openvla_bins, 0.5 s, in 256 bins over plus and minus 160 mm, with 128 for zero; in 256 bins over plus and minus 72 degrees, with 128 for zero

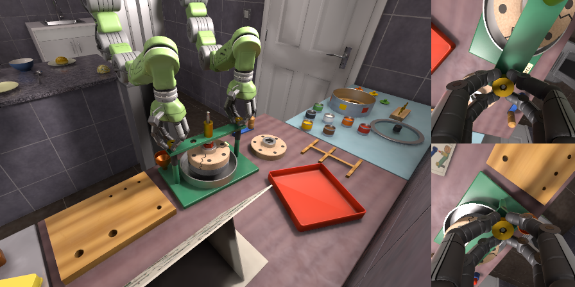R -133 -1 673, -2 80 60, -97 -16 19, 6, tips 19 -11 146, 18 12 146, -18 10 145, -18 -10 145. L 85 -86 792, -2 80 60, -86 -32 40, 6, tips 18 12 145, 18 -10 145, -18 -12 145, -18 11 145. Base. Camera 590, 1 -80 -59

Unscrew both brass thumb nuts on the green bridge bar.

128 126 127 128 127 127 0 128 128 128 128 128 129 128 129 128 128 128 128 128 127 127 128 128 128 0 128 128 128 128 128 128 128 128 128 128 128 128 128 128 128
